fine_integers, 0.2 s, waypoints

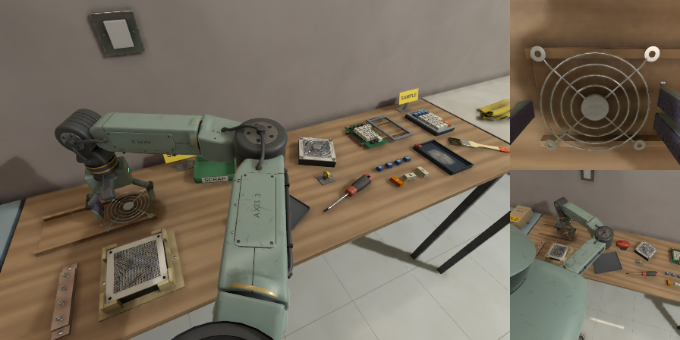R 726 163 23, 0 0 -100, -5 100 0, 120. Base. Head -20 44. Camera 233 -28 544, 68 -25 -70, -34 -94 0
72566,16267,2340,-737,31388,14,12000,0,0,0,-3490,7685

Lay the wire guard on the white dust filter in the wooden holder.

72569,16288,2080,-738,31387,29,12000,-25,11,0,-3484,7685
